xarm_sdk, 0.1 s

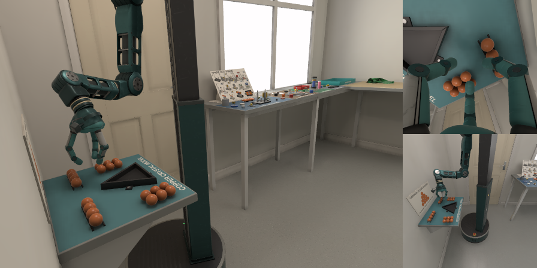R 247 291 80, 9 4 -100, 81 -59 5, 49, tips 0 -34 153, 28 16 153, -28 16 153. Base. Camera 42 1058 356, -19 -94 -29, -97 22 -6
arm.set_servo_cartesian([246.7, 291.0, 79.9, 177.2, -4.6, 54.1])
arm.set_gripper_position(284)
arm.move_thumb(0.0, -33.6, 152.5)
arm.move_index(28.3, 16.3, 152.8)
arm.move_middle(-28.3, 16.3, 152.8)
base.move(0.0, 0.0, 0.0)

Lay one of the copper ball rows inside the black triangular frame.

arm.set_servo_cartesian([287.3, 287.6, 64.6, 176.8, -5.1, 54.4])
arm.set_gripper_position(289)
arm.move_thumb(0.0, -33.6, 152.6)
arm.move_index(28.3, 16.9, 152.9)
arm.move_middle(-28.3, 16.9, 152.9)
